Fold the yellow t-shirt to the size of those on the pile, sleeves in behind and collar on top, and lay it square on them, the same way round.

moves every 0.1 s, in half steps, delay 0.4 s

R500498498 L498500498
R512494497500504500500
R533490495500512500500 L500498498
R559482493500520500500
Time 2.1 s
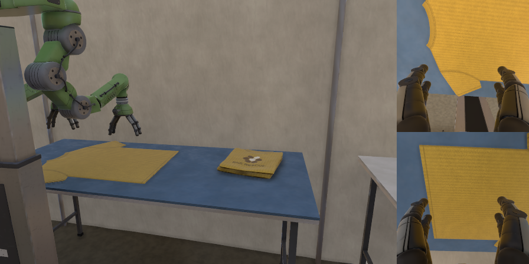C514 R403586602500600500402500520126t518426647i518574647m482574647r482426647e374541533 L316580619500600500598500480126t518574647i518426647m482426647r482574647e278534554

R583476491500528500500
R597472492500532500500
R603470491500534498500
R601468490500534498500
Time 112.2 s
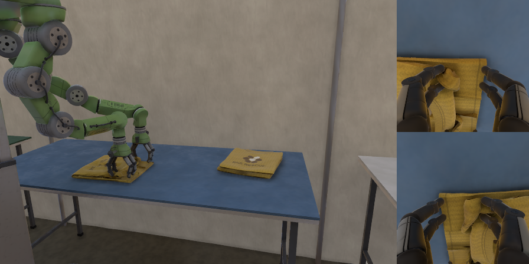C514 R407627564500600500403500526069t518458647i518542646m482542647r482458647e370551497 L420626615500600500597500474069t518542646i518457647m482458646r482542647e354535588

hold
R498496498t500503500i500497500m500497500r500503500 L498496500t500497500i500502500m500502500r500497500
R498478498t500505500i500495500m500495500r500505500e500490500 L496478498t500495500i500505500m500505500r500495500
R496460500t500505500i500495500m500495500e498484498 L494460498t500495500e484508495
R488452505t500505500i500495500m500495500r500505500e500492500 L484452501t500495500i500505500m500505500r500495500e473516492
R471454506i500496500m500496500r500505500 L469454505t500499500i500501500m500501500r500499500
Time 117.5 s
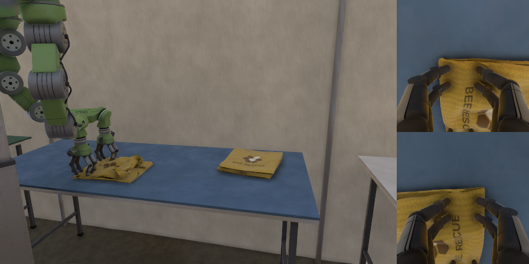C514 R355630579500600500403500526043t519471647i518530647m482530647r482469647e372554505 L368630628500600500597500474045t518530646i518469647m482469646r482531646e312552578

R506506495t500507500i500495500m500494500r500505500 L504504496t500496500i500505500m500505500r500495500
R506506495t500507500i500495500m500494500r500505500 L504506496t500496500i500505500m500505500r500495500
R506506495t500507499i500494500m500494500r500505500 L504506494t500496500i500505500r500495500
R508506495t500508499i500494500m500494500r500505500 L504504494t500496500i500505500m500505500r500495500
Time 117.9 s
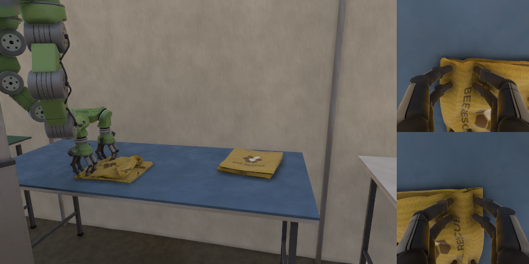C514 R356630579500600500403500525033t519477647i518526647m482525647r482474647e372554505 L369630628500600500597500474036t518525646i518474647m482473646r482526646e312552578

R506506495t500507499i500494500m500493500r500506500 L504506496t500496500i500505500m500505500r500495500
R506506495t500507499i500493499m500493499r500506500 L504506496t500496500i500506500m500505500r500495500
R506506495t500502499i500492499m500492499r500506500 L504504496t500496500i500506500m500505500r500495500
R506506495i500497499m500492499r500507499 L504506496t500496500i500506499m500506500r500495500
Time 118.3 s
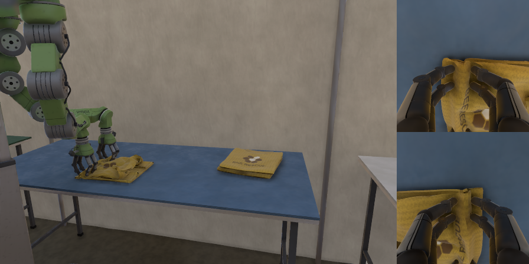C514 R357630579500600500403500526023t519484647i518523647m482521647r482479647e372554504 L371630627500600500597500474027t518521646i518478647m482476646r482521646e313552578

R506506495m500497499r500507499 L504506496t500495500i500507499r500495500
R506506495r500507499 L504506496t500495500i500507499m500507499r500495500
R506506495 L504506496t500495500i500502499m500507499r500494500
Rr500507499 Lt500494499m500503499r500494499
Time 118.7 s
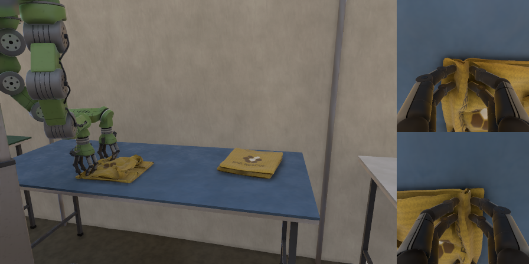C514 R358630578500600500403500525017t519487647i518520648m482517648r482483647e372554504 L372630627500600500597500474021t518517647i518481647m482479647r482518647e314552579

R504506496r500507499 Lt500494499m500502499r500493499
Rm500497499 L500506498t500494499r500493499
Rt500503499i500493498m500492497r500507497 L500506498t500494499i500501499
Rt500513494i500478491m500476490r500521489 Lt500499499m500502499r500493499
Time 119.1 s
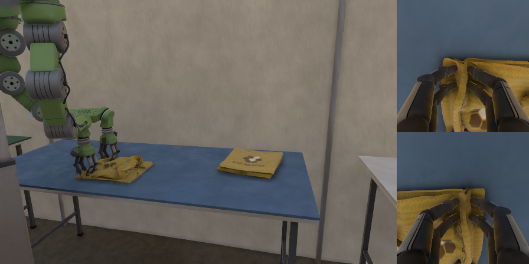C514 R359630578500600500403500525017t519488646i518521647m482519648r482487647e372554503 L373630627500600500597500474016t518513647i518482647m482481648r482514647e314552579

Rt500522488i500465482m500464481r500534479 Lr500493499
Rt500525486i500463479m500461477r500537475 Lt500499500i500501500r500498499
Lt500489496i500514496m500516495r500486493
Lt500479490i500528488m500530487r500472483
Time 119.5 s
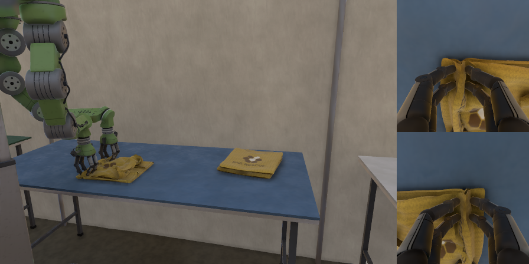C514 R360630578500600500403500526014t519489646i518519647m482518647r482490647e372554503 L373630627500600500597500474014t518510647i518480647m482479647r482510647e314552579

Lt500473483i500539478m500541477r500462473
Lt500475484r500465475
Lm500536479
Li500535480
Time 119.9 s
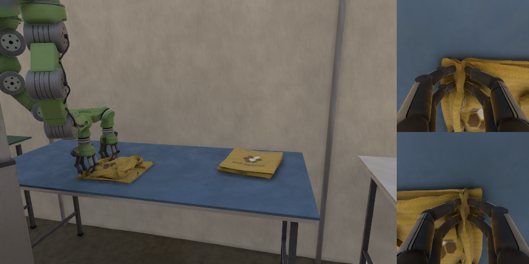C514 R360630578500600500403500525006t518492645i518514645m482514646r482493645e372554503 L373630627500600500597500474010t518508646i518482646m482481646r482507646e314552579

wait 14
R500496496 L498496498
R502486496 L498488498
R502478496 L502480498
R504472496 L504470496m500535480
R506464497500500498500 L506462497500500498500
R508458497500500496500 L508458495
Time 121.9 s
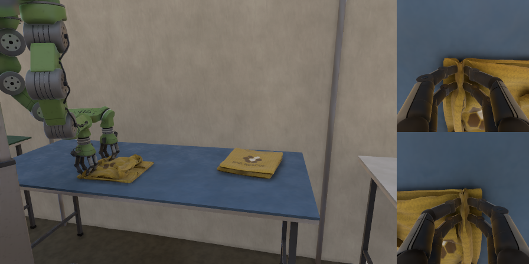C514 R360629578500600500403500526006t518493645i518514645m482514646r482493645e372554503 L373629627500600500597500474006t518506645i518484645m482484645r482505645e314552579

R510458495498500496500 L512458495498500496500
R514460497498500496500 L514460497
R516466495498500496500 L514464497498500496500
R516472497498500496500 L514472497
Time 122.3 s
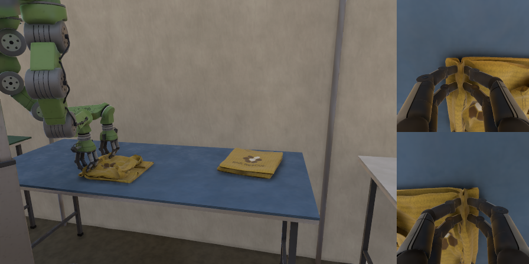C514 R361624578500600500403500525005t518492645i518514645m482514646r482493645e373553502 L374624626501600500597499474005t518506645i518484645m482485645r482505645e314551578

R512480497t500523486 L512480497498500498500
R508486497498500498500 L510484497
R504492498
L500496500500500498500
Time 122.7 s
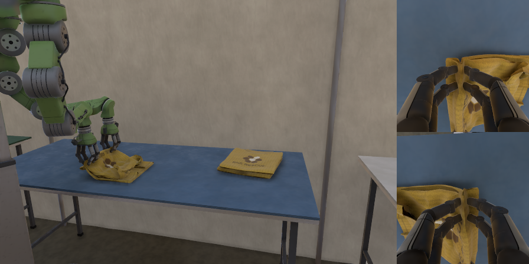C514 R364615577503600500403503525005t518492645i518514645m482514646r482493645e373551501 L377615626504600499597496474005t518506645i518484645m482485645r482505645e314549578

R498500498500500498500
hold
hold
hold
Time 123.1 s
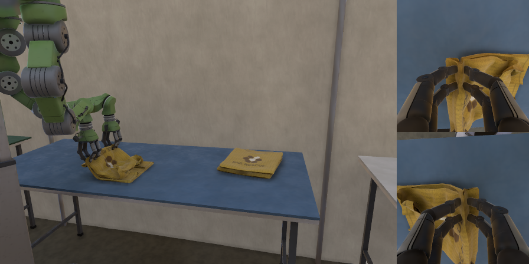C514 R366612577504600499403505525005t518492645i518514645m482514646r482493645e373550501 L379612625505600499597495474005t518506645i518484645m482485645r482505645e315548579

R504492498 L502492498
R508484499500498498500 L506484499500498498500
R512476497498498496500 L512476497500498496500
R518470498498498496500 L514470497498498496500
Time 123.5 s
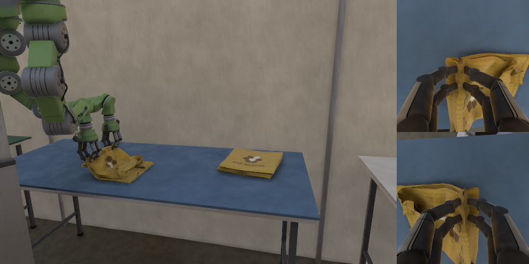C514 R366612577505600499403505525005t518492645i518514645m482514646r482493645e373550501 L379612626505600499597495474005t518506645i518484645m482485645r482505645e315549579

R524462498499496494500 L516462497498496496500
R528456496499496494500 L520454500499494494500
R528454496499494492500 L520452500499494492500
R528454498499494492500 L518454502499494492500
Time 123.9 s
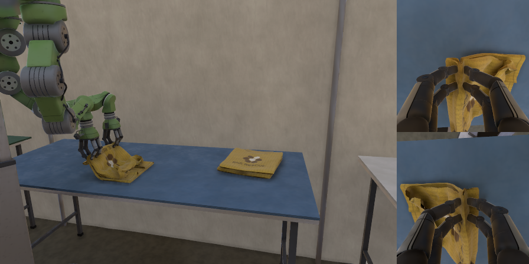C514 R369608576507600498403507524005t518492645i518514645m482514646r482493645e373549501 L381608625507600499597493475005t518506645i518485645m482485645r482505645e315548579

R528456498497494492500 L516456501499494492500
R528456500497492492500 L516456501499494492500
R528456500497492490500 L514456503497492492500
R526458500499492490500 L514456505497490492500
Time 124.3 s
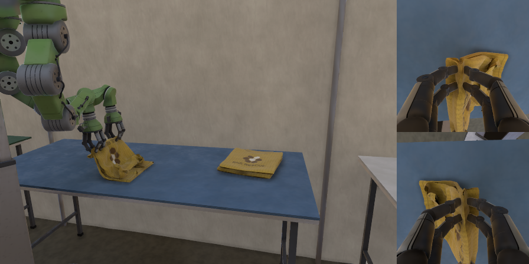C514 R375599576511599498403512521005t518492645i518514645m482514646r482492646e373546501 L386599626512599498597488479005t518506645i518485645m482485645r482505645e317546580

R526460500499490490500 L512456505499490492500
R528458502499488490500 L510458505499490492500
R530460503497488490500 L508460505499488490500
R530460505497488490500 L508460505499488490500
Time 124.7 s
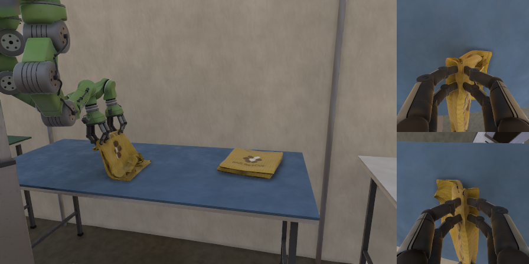C514 R381590577517598497403518515005t519492645i518513645m482514646r482492646e373542502 L389590627518598497597482485005t518506645i518485645m482485645r482505645e318544581

R528460504499488490500 L506462504499486492500
R528460504501486490500 L505460506501486490500
R530462505501484488500 L503462506501486490500
R530464505499484488500 L503462506501484490500
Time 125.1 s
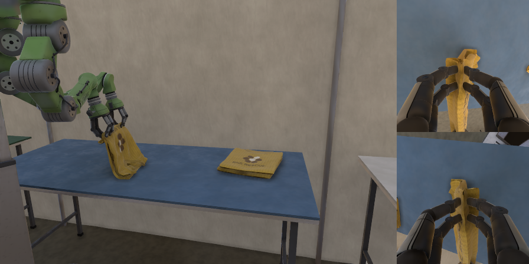C514 R388581577524597498403524507005t519492645i518513645m482514645r482492646e373538503 L392581628525597498597475493005t518506645i518485645m482485645r482505645e319543583

R530464507499486490500 L502464504501484490500
R530466507501484490500 L502464504501484490500
R530466507501482488500 L502466504501484490500
R530466507501482488500 L500468504501482490500
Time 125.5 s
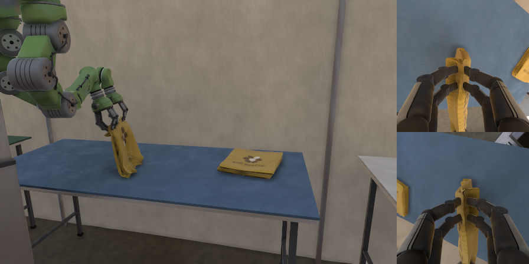C514 R395573579531595502405531497005t519492645i518513645m482514645r482492646e373535504 L393573630531595501595469503005t517506645i518485645m482485645r482505645e319542583

R529468509501482490500 L498468502501482490500
R529468509503480490500e502504502 L498468502501480490500
R529468509503480488500e502514504 L496468502503480490500e493498491
R531470511503478488500 L496470500503478490500e489494489
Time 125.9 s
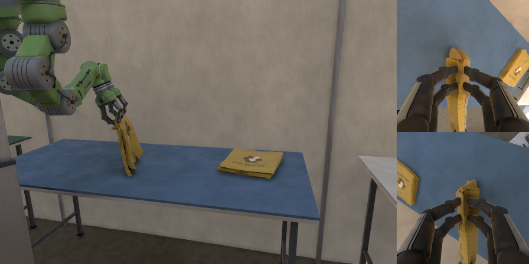C514 R402565581537593506409538486005t519492645i518513644m482513645r482492646e373532504 L394566631538592506591462514005t517506645i518485644m482485645r482505645e318542583

R531470513503478490500 L496470498503478492500
R531474511503478492500 L494474498503478492500
R531474513503478492500 L494474499503476492500
R531474515505476492500 L494474498503476492500
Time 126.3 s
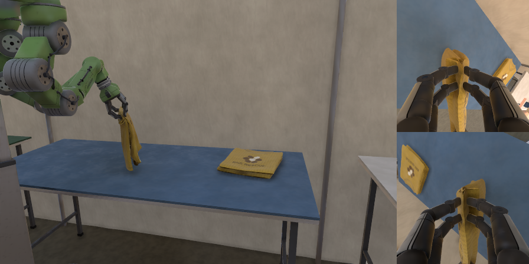C514 R409559584543589513414545474005t519492645i518513644m482513645r482492646e373533505 L394559632543589513585455526005t517506645i518485644m482485645r482505645e316542581

R531474519505474492500 L494476498504476494500
R531476519503474492500 L492476497504474494500
R531478519504474494500 L492478495502474496500
R530480521504472494500 L493480493502472496500
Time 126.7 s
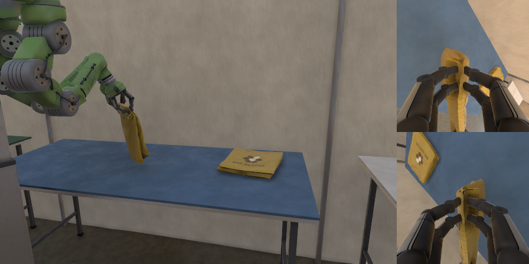C514 R416553587544587522422549461005t519492645i518513644m482513645r482492646e374534506 L393553632545587523577450539005t517506645i518485644m482486645r482505645e315542579

R527482518502476494500 L495484494502476496500
R521486516502480496500 L495486494502480496500
R515488513502484498500 L495488494502484498500
R509492509502488498500 L496492496502488500500
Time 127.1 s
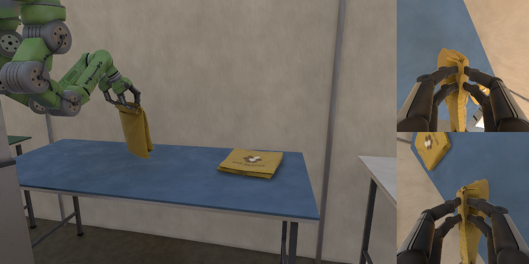C514 R423549592542584533433554449005t519492645i518513644m482513645r482492646e375534508 L392549632542584533567446552004t517506645i518486644m482486645r482505645e314542577

R504494502 L496496498500494500500
hold
R498498500
R498500500500498500500
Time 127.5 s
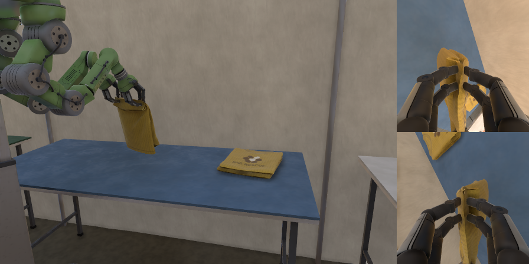C514 R427546596539583540442556441005t519492645i518513644m482513645r482492646e377534511 L391546631539583540558444559004t517506645i518486644m482486645r482505645e314542576

hold
R498498498
hold
hold
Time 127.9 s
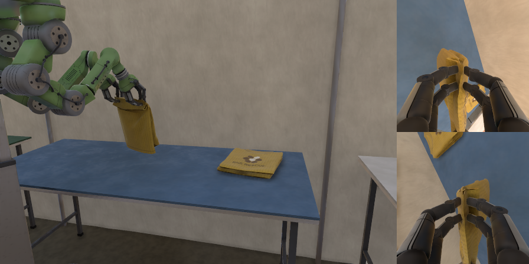C514 R427546597539583540443556440005t519492645i518513644m482513645r482492646e377534511 L391546631538583541557444560004t517506645i518486644m482486645r482505645e315542575

L498498498
R496498498
hold
hold
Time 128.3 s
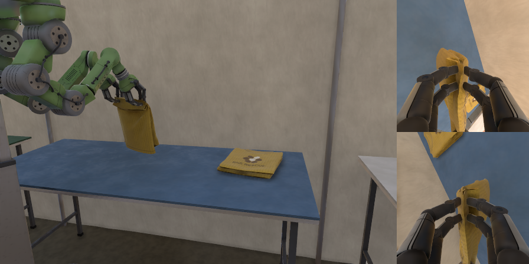C514 R428546597538583541443556440005t519492645i518513644m482513645r482492646e377534511 L391546631538583541557444560004t517506645i518486644m482486645r482505645e315542575

R498498498
hold
hold
hold
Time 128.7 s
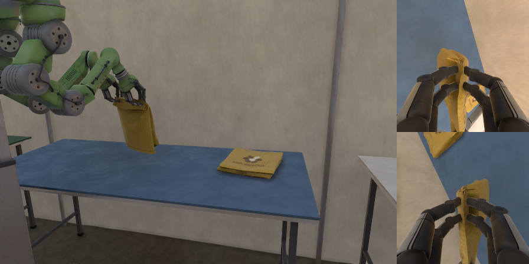C514 R427546597538583541443556440005t519492645i518513644m482513645r482492646e377534511 L391546631538583541557444560004t517506645i518486644m482486645r482505645e315542575

B501499500
B502495501
B504489502
B507484503
B510478504
B512473504
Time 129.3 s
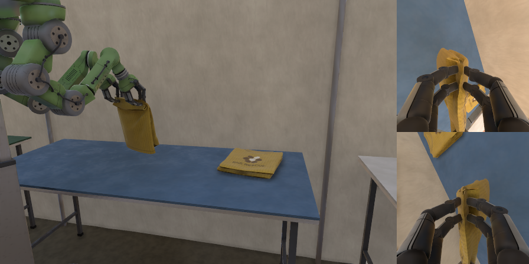C514 R427546597538583541443556440005t519492645i518513644m482513645r482492646e377534511 L391546631538583541557444560004t517506645i518486644m482486645r482505645e315542575

B514468505
B517463506
B519458508
B521454508
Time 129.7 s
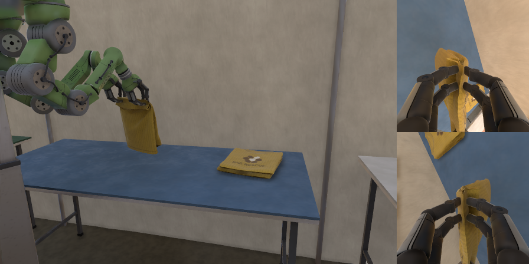C514 R433546596538583541444556439005t519492645i518513644m482513645r482492646e384534509 L396546630538583541556444561004t517506645i518486644m482486645r482505645e321542573

B522450509
B524447509
B525444510
B527440510
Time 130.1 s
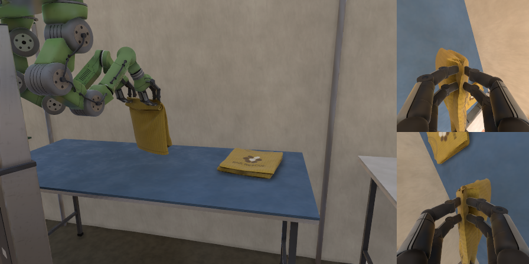C514 R448546593537583542445556438005t519492645i518513644m482513645r482492646e400534506 L410546626537583541555444562004t517506645i518486644m482486645r482505645e336542568

B528437511
B529436511
B530435511
B530434511
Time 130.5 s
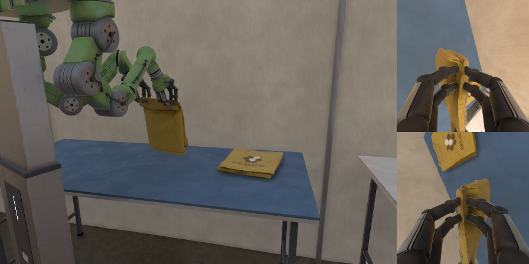C514 R470546589536583543446556437005t519492645i518513644m482513645r482492646e424534501 L431546622536583542554444563004t517506645i518486644m482486645r482505645e359542562

B530433511
B530433512
B530434512
B530435511
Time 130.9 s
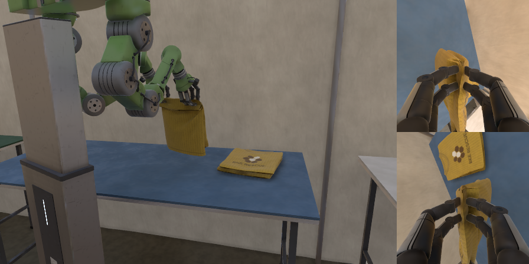C514 R497546585534583544448556435005t519492645i518513644m482513645r482492646e454534496 L457546617535583544552444565004t517506645i518486644m482486645r482505645e386542555

B530435511
B528437511
B527440510
B526442510
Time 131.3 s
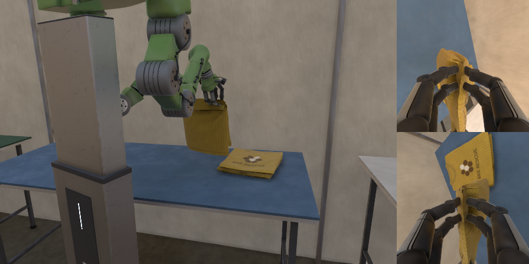C514 R525546582533583545451556433005t519492645i518513644m482513645r482492646e485534491 L484546612533583545549444567004t517506645i518486644m482486645r482505645e415542548

B525445510
B523449509
B521453508
B519457507
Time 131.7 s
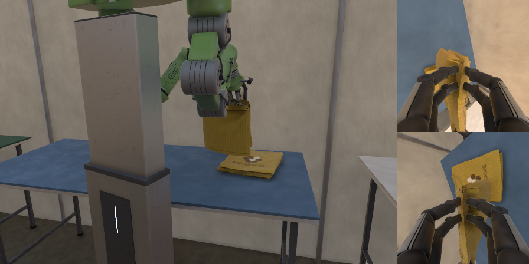C514 R551546581531583546453556432005t519492645i518513644m482513645r482492646e514534488 L510546609531583546547444568004t517506645i518486644m482486645r482505645e443542543

B517461507
B515467506
B513472505
B511477504
